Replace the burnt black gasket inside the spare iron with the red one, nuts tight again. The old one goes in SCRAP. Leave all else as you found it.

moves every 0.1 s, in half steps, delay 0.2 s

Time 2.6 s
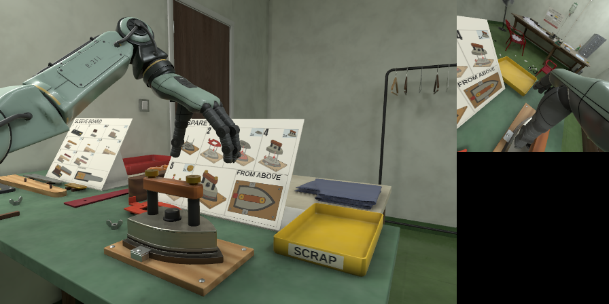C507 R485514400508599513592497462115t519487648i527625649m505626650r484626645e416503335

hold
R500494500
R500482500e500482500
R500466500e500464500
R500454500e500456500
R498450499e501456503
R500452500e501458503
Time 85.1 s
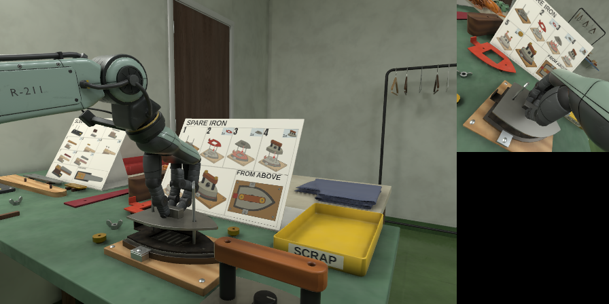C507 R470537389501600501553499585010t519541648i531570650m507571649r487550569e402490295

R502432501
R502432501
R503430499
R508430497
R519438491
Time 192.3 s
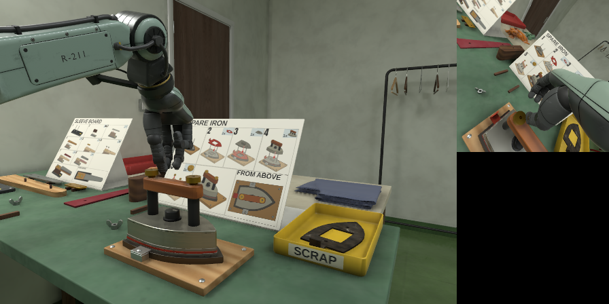C507 R464522402501600503519497598037t513532647i531588650m508589650r487548579e409487305

R466502507499496502500t509493502
R472500518500496500500t511499501
R481500527500496500500t511504500
R495500531499496502500t508509500
R510500526500496500500t504511499
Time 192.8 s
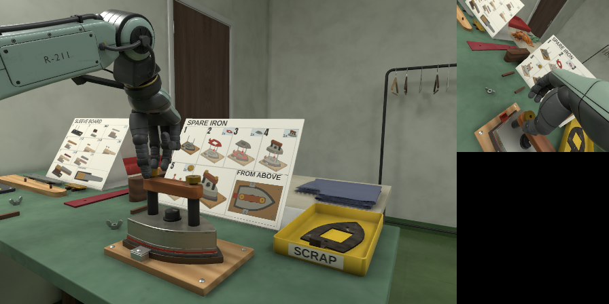C507 R457522402501600503514497599056t518513649i531588650m508589650r487548579e407487304

R520500520500496500500t500513499
R525498512500496500500t495512499
R528498502500496500500t492509499
R527500488500496500500t489503500
R521502479500496500500t490498500
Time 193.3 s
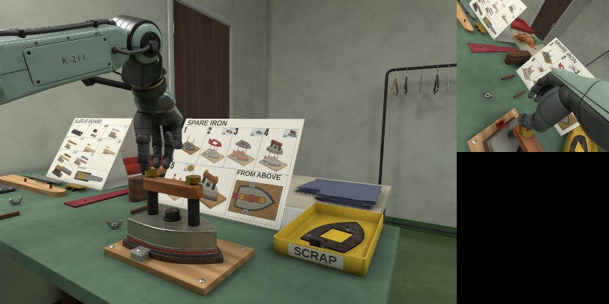C507 R460522408500600502511498599040t528529648i531588650m508589650r487548579e411485309

R508502473500494500500t491494501
R496502470t494490501
R485502475500496500500t498487502
R475504482499496502500t501486502
R469506490497496501500t505488502
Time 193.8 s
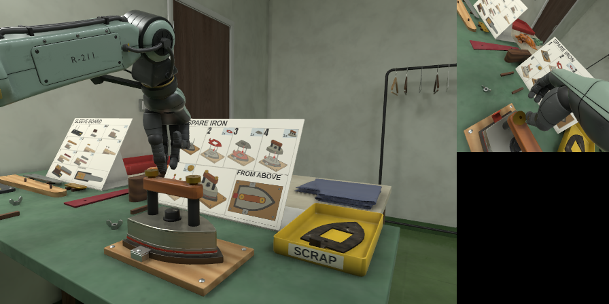C507 R463522402501600503507497600036t513533647i531588650m508589650r487548579e411486306

R466504502497496501500t510492502
R471502515499496502500t511498501
R480502524500496500500t511504501
R491502529500496500500t508509500
R504500530502496501500t505513500
